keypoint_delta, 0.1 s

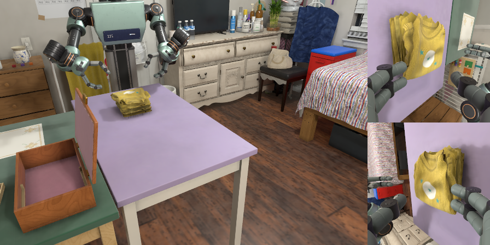R -396 377 1199, 74 64 21, -57 76 -31, 61, tips 0 -40 146, 12 38 147, -12 38 147. L -175 375 1318, -67 65 -37, -57 -76 -31, 60, tips 0 39 146, 12 -38 147, -12 -38 147. Base. Camera 563, -1 46 89, 100 3 0

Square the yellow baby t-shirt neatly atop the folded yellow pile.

R493493505507489502497506495t500495500i500505500m500505500 L502494511494489494505508501t500506500i500494500m500495500
